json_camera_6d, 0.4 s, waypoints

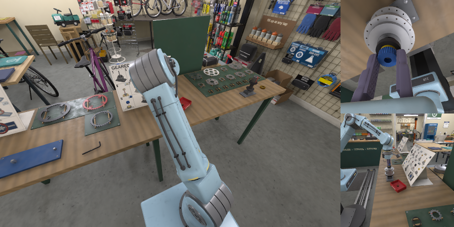R -4 -84 785, 0 71 71, 100 -6 6, 26. Camera 641, 0 -71 -71
{"arm": {"position": [-0.004, -0.084, 0.785], "rotation": [-0.085, -0.706, 0.703, 0.996, -0.058, 0.062], "gripper": 0.026}}

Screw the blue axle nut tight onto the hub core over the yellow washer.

{"arm": {"position": [-0.004, -0.081, 0.782], "rotation": [0.193, -0.695, 0.692, 0.981, 0.139, -0.134], "gripper": 0.000}}
